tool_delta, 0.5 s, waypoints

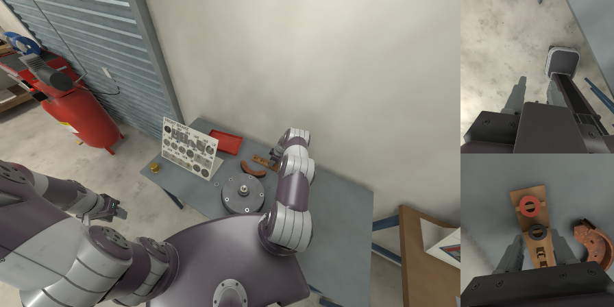R 284 878 571, -10 99 7, -51 0 -86, 49. L -430 611 151, 0 100 1, 98 0 19, 40. Base. Camera 929, 0 81 59, 100 0 0

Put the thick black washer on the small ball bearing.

R500501525501514501500 L500499500 B500500500
